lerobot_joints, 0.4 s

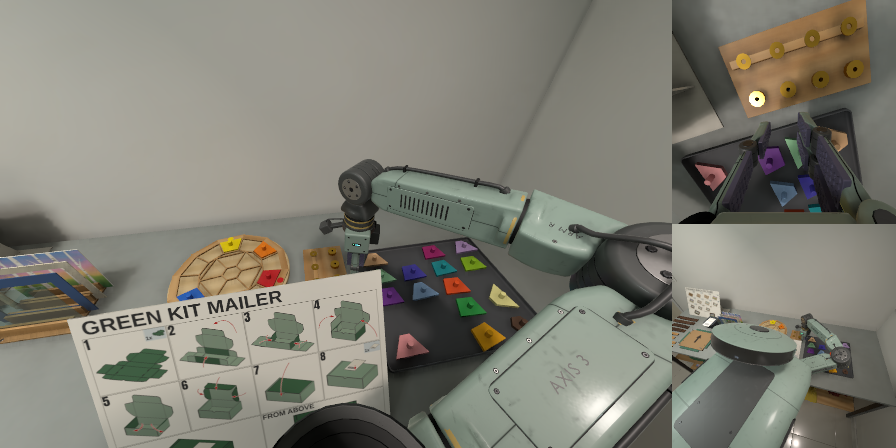R joints 61 110 -86 120 109 -83 149, 637 11 884, 1 1 -100, 100 -1 1, 34. Torso joints 613. Base. Camera 240 10 1353, 76 10 -64, 12 -99 0
{"j1.pos": 61.3, "j2.pos": 110.3, "j3.pos": -85.7, "j4.pos": 120.1, "j5.pos": 109.5, "j6.pos": -83.0, "j7.pos": 149.2, "grip.pos": 28, "t1.pos": 613.1, "forward.pos": 0.0, "left.pos": 0.0, "turn_left.pos": 0.0}

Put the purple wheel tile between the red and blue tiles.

{"j1.pos": 74.6, "j2.pos": 107.0, "j3.pos": -85.3, "j4.pos": 124.0, "j5.pos": 106.6, "j6.pos": -84.3, "j7.pos": 133.8, "grip.pos": 28, "t1.pos": 612.8, "forward.pos": -0.1, "left.pos": 0.1, "turn_left.pos": 0.0}
